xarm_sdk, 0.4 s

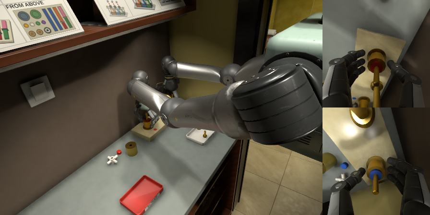R 729 -180 69, -1 -2 -100, 97 -24 0, 53, tips 0 -36 145, 23 34 146, 0 35 146, -23 34 146. L 693 47 70, -1 0 -100, 95 31 -1, 53, tips 0 36 145, 23 -34 147, 0 -35 147, -23 -34 146. Base. Camera -14 564 664, 64 -57 -51, -70 -71 -9
right.set_servo_cartesian([728.8, -179.5, 69.4, -179.9, 1.1, 76.1])
right.set_gripper_position(356)
right.move_thumb(0.0, -35.6, 144.6)
right.move_index(23.0, 34.0, 146.4)
right.move_middle(0.0, 34.9, 146.4)
right.move_ring(-23.0, 33.7, 146.0)
left.set_servo_cartesian([692.5, 47.4, 69.7, -179.4, 0.0, 108.2])
left.set_gripper_position(357)
left.move_thumb(0.0, 36.0, 145.1)
left.move_index(23.0, -34.1, 146.6)
left.move_middle(0.0, -34.7, 146.7)
left.move_ring(-23.0, -34.1, 146.4)
base.move(0.0, 0.0, 0.0)

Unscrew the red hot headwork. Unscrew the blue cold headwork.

right.set_servo_cartesian([728.1, -179.8, 69.0, -179.9, 1.2, 76.2])
right.set_gripper_position(347)
right.move_thumb(0.0, -34.6, 144.6)
right.move_index(23.0, 32.0, 146.4)
right.move_middle(0.0, 33.9, 146.4)
right.move_ring(-23.0, 33.4, 145.5)
left.set_servo_cartesian([692.7, 47.7, 69.8, -179.4, 0.1, 108.3])
left.set_gripper_position(338)
left.move_thumb(0.0, 34.0, 145.1)
left.move_index(23.0, -32.1, 146.6)
left.move_middle(0.0, -32.7, 146.7)
left.move_ring(-23.0, -32.1, 146.4)
base.move(0.0, 0.1, 0.0)
